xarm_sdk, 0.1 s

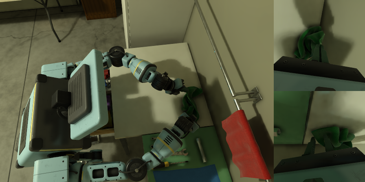R 796 -69 151, 53 29 -80, -49 87 -1, 28. L 782 94 234, 81 -7 -58, 57 -5 82, 3. Base. Camera 425 -345 1212, 6 44 -90, 99 -16 -1
right.set_servo_cartesian([796.0, -68.5, 150.7, -179.2, 37.0, -150.0])
right.set_gripper_position(218)
left.set_servo_cartesian([782.1, 94.5, 234.2, 125.2, -0.3, 84.9])
left.set_gripper_position(22)
base.move(0.0, 0.0, 0.0)

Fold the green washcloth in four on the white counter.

right.set_servo_cartesian([797.5, -68.1, 144.4, -179.4, 37.1, -150.0])
left.set_servo_cartesian([782.1, 94.4, 234.1, 125.1, -0.2, 85.0])
left.set_gripper_position(4)
